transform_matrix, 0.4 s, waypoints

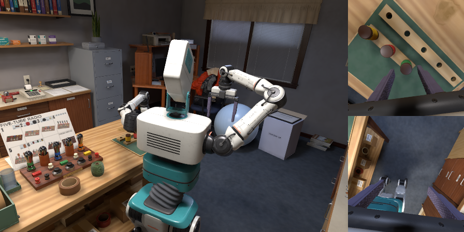R 341 -150 406, 0 0 -100, 0 -100 0, 128. L 564 500 106, -1 0 -100, 80 61 -1, 66. Base. Camera -876 -411 884, 85 38 -37, 43 -90 5
right matrix: 1.000 0.000 0.001 0.341 0.000 -1.000 -0.001 -0.150 0.001 0.001 -1.000 0.406; gripper: 0.128
left matrix: -0.606 0.795 -0.008 0.564 0.795 0.606 -0.003 0.500 0.003 -0.008 -1.000 0.106; gripper: 0.066
base: 0.000 0.000 0.000

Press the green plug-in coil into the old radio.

right matrix: 1.000 0.000 0.000 0.340 0.000 -1.000 0.000 -0.150 0.000 0.000 -1.000 0.406
left matrix: -0.605 0.796 0.004 0.564 0.796 0.605 0.003 0.501 -0.001 0.005 -1.000 0.096; gripper: 0.060
